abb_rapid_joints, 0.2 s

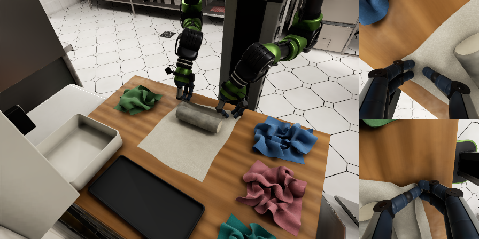R joints -27 -18 124 -18 -71 -152, 381 -103 15, -1 0 -100, -100 1 1, 0, tips 0 -5 141, 12 6 144, -12 6 144. L joints -16 -15 122 20 -74 148, 390 97 15, -2 2 -100, 67 -74 -2, 14, tips 0 15 143, 12 -16 145, -12 -16 145. Torso joints 686. Base. Camera 960 251 600, -57 -39 -72, -50 87 -7
T_ROB_R: MoveAbsJ [-26.8,-17.7,124.0,-17.8,-71.2,-152.2], vmax, fine, tool0;
T_ROB_R: g_MoveTo 0.0;
T_ROB_R: Set_thumb [0.0,-4.6,140.6];
T_ROB_R: Set_index [11.5,6.4,143.7];
T_ROB_R: Set_middle [-11.5,5.8,143.7];
T_ROB_L: MoveAbsJ [-15.7,-15.3,122.3,20.4,-73.9,147.8], vmax, fine, tool0;
T_ROB_L: g_MoveTo 13.9;
T_ROB_L: Set_thumb [0.0,14.9,143.3];
T_ROB_L: Set_index [11.5,-16.1,145.1];
T_ROB_L: Set_middle [-11.5,-16.2,145.1];
Set_torso [686.1];
Set_base [0.0,0.0,0.0];

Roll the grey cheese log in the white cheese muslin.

T_ROB_R: MoveAbsJ [-26.8,-17.7,123.9,-17.8,-71.1,-152.3], vmax, fine, tool0;
T_ROB_R: Set_thumb [0.0,10.4,132.1];
T_ROB_R: Set_index [11.5,-7.5,136.7];
T_ROB_R: Set_middle [-11.5,-7.4,137.3];
T_ROB_L: MoveAbsJ [-15.9,-15.1,121.8,20.4,-73.8,147.9], vmax, fine, tool0;
T_ROB_L: g_MoveTo 18.4;
T_ROB_L: Set_thumb [0.0,16.4,144.6];
T_ROB_L: Set_index [11.5,-17.1,146.0];
T_ROB_L: Set_middle [-11.5,-17.3,146.1];
Set_base [0.1,-0.1,0.0];
